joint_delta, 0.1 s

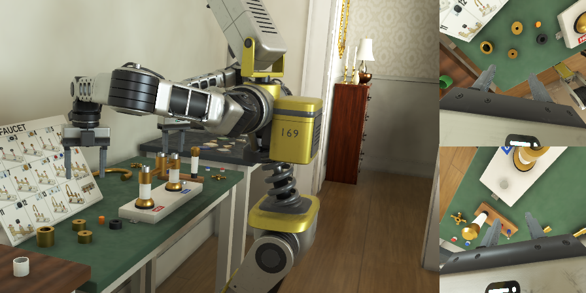R joints 110 53 -116 112 -82 76 -90, 408 -224 143, 0 0 -100, 56 83 0, 52. L joints 123 68 -122 113 -80 84 -6, 391 319 181, 0 0 -100, -74 -68 0, 70. Torso joints 403. Base. Camera -290 1269 502, 32 -92 -20, -94 -34 6

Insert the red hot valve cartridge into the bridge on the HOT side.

R484554466450476478375500 L500500500500500500500500 B500500500
